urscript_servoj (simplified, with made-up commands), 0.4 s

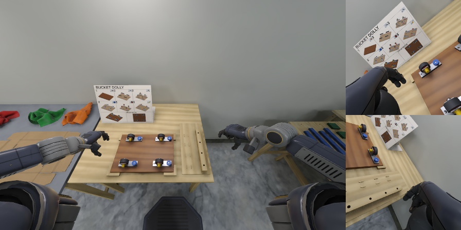R joints 90 82 -106 115 82 -42 -11, 399 -276 222, 0 0 -100, 82 57 0, 47, tips 15 5 125, 15 89 126, 6 44 74, -10 40 66, -21 39 60. L joints 90 103 -127 120 40 -24 64, 378 360 208, 0 0 -100, -100 0 0, 70, tips 15 -4 124, 24 -89 125, 6 -90 125, -10 -40 66, -21 -40 59. Torso joints 699. Base. Head 0 49. Camera 110 0 757, 66 0 -75, 0 -100 0
right: servoj([1.5759, 1.4259, -1.8567, 2.0135, 1.4255, -0.7360, -0.1850])
right: rq_move(131)
right: set_thumb([0.015, 0.005, 0.125])
right: set_index([0.015, 0.089, 0.126])
right: set_middle([0.006, 0.044, 0.074])
right: set_ring([-0.010, 0.040, 0.066])
right: set_little([-0.021, 0.039, 0.060])
left: servoj([1.5791, 1.8063, -2.2157, 2.0905, 0.6910, -0.4142, 1.1113])
left: rq_move(70)
left: set_thumb([0.015, -0.004, 0.124])
left: set_index([0.024, -0.089, 0.125])
left: set_middle([0.006, -0.090, 0.125])
left: set_ring([-0.010, -0.040, 0.066])
left: set_little([-0.021, -0.040, 0.059])
set_torso([0.699])
set_base([0.000, 0.000, 0.0000])
set_head([0.0017, 0.8503])

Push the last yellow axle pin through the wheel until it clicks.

halt
